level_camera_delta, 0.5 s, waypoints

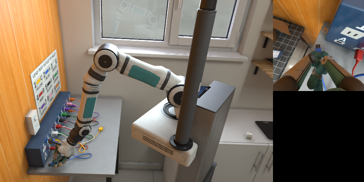R -384 904 825, -59 77 -23, 35 51 79, 15, tips 0 24 107, -23 9 82, 11 9 146, 4 -7 129, -11 -8 146. Base. Camera 944, 3 48 88, 100 -5 0

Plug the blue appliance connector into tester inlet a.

R495497522504548501501t500505493i503498512m486488489r505496493l516511488 B500500500
